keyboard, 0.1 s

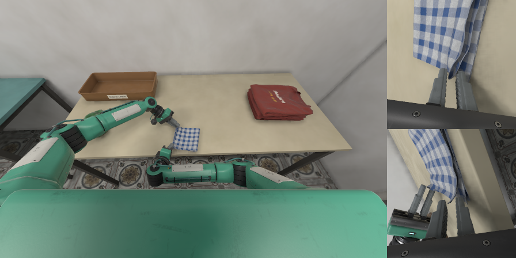R -124 653 334, 16 46 87, -22 88 -43, 13. L -105 654 483, 68 71 -18, -70 70 10, 14. Base. Head 0 55. Camera 1486, 0 82 57, 100 0 0

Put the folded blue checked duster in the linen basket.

R> a1 r2 s5 L> a3 r3 w1
